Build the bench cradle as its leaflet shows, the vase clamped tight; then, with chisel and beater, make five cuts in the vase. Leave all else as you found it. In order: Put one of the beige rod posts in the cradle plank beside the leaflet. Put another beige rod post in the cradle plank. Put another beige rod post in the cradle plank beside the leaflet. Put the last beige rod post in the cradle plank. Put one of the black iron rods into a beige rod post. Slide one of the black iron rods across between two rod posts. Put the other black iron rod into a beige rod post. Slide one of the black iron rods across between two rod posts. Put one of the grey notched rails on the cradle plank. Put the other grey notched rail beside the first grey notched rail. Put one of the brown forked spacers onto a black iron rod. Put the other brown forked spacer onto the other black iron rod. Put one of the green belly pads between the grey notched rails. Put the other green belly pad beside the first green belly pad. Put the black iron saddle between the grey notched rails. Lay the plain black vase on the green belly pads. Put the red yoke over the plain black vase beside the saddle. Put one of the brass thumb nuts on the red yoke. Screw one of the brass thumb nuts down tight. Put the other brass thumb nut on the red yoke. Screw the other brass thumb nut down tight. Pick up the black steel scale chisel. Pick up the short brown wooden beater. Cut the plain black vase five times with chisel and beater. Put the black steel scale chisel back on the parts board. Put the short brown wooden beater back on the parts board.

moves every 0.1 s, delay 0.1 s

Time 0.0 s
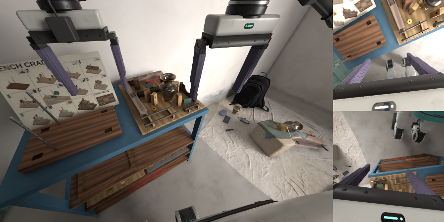C543 R535548319500600500402500478128e600514301 L452546321500600500597500522128e402506272 E487544

hold
R500498500 L500498500
R500493500e500493500 L500493500e500493500
R500487500e500486500 L500486500e500486500
R500481500e500481500 L500481500e500481500
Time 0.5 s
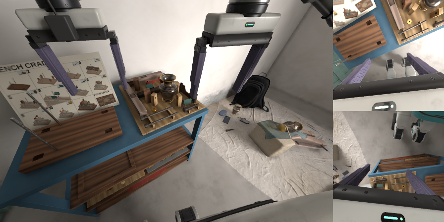C543 R535547319500600500402500478128e600513301 L451545321500600500597500522128e402506272 E487544

R500476500e499478500 L500476500e501478500
R500475500e499477500 L500475500e501477500
R500476500e499478500 L500476500e501478500
R500479500e499480500 L500479500e501479500
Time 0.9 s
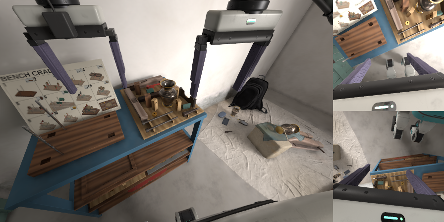C543 R535546319500600500402500478128e599514301 L451544321500600500597500522128e403507272 E487544

R500482500e500481500 L500482500e500481500
R500482500e500481500 L500482500e499482500
R500481500e500481500 L500481500e500481500
R500481500e500481500 L500481500e500481500
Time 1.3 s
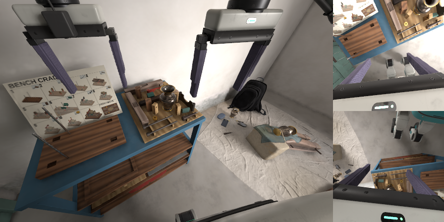C543 R535546319500600500402500478128e599514301 L452544321500600500597500522128e403506272 E487544

R500481500e500481500 L500482500e500481500
R500481500e500481500 L500482500e500481500
R500482500e500482500 L500482500e499482500
R500482500e500481500 L500481500e500481500
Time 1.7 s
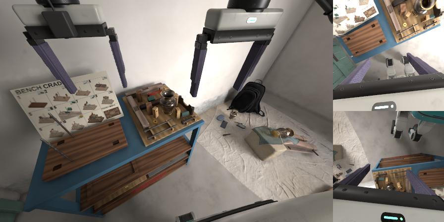C543 R535546319500600500402500478128e599513301 L451544321500600500597500522128e403505272 E487544

R500484500e501482500 L500483500e499482500
R500488500e502484500 L500488500e498484500
L500495500
R500499500
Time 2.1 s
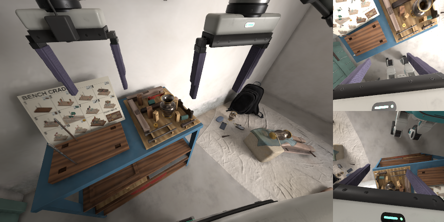C543 R535547319500600500402500478128e600514301 L452546321500600500597500522128e402507272 E487544

hold
hold
hold
L496503490e491496492
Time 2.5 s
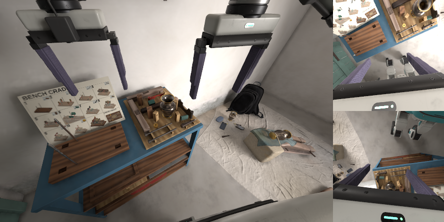C543 R535547319500600500402500478128e600514301 L451546321500600500597500522128e402506272 E487544

L491507479e481494483
L486510469e473493474
L483513461e469497470
L481515457e468505469
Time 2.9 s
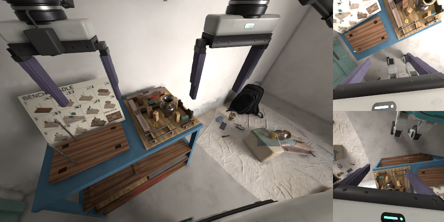C543 R535548319500600500402500478128e600514301 L447550311500600501597500522128e395504265 E487544

L480516456e469511469
L480516456e471513468
L481515456e474512467
L482515458
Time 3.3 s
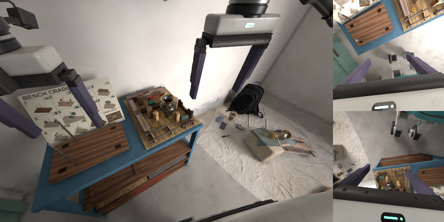C543 R535547319500600500402500478128e600514301 L438557291500600501597500522128e381508250 E487544

L483514461
L486511469
L490507478
L495503489
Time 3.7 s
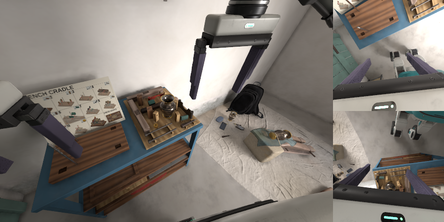C543 R535547319500600500402500478128e600514301 L432562276500600501597500522128e372514236 E487544

L498501497
L500500500
hold
B499500500
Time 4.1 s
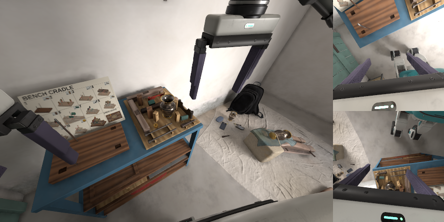C543 R535547319500600500402500478128e600514301 L431563274500600500597500522128e370515234 E487544

B491500500
B477500500
B468500500
B471500500
